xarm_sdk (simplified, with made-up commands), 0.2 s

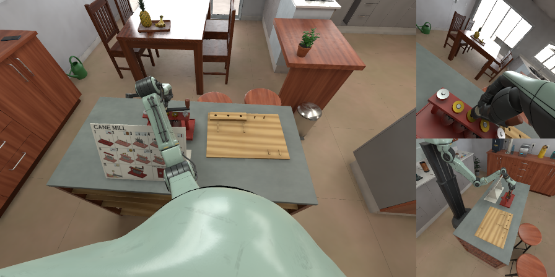R 684 359 216, 7 1 -100, 99 12 7, 0, tips 20 50 148, 31 61 150, 8 59 149, -13 49 75. Base. Head 11 56. Camera 99 13 848, 55 11 -83, 19 -98 0
arm.set_servo_cartesian([684.2, 358.5, 216.4, 175.9, -0.1, 97.1])
arm.set_gripper_position(0)
arm.move_thumb(20.4, 50.1, 147.9)
arm.move_index(30.8, 61.5, 150.0)
arm.move_middle(7.9, 59.1, 148.7)
arm.move_ring(-13.5, 49.3, 75.2)
base.move(0.0, 0.0, 0.0)
head.move(10.9, 55.9)

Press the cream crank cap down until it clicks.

arm.set_servo_cartesian([684.3, 358.7, 214.8, 175.9, -0.1, 97.1])
arm.set_gripper_position(99)
arm.move_thumb(19.4, 37.1, 148.9)
arm.move_index(32.8, 76.5, 152.0)
arm.move_middle(7.9, 74.1, 149.7)
arm.move_ring(-13.5, 48.3, 79.2)
base.move(-0.1, 0.0, 0.0)
